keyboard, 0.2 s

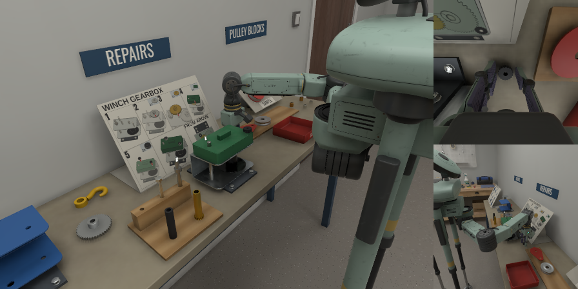R 39 516 969, 0 100 0, 66 0 75, 39. Base. Camera 536, -3 47 88, 100 5 0

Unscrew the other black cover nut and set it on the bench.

> r19
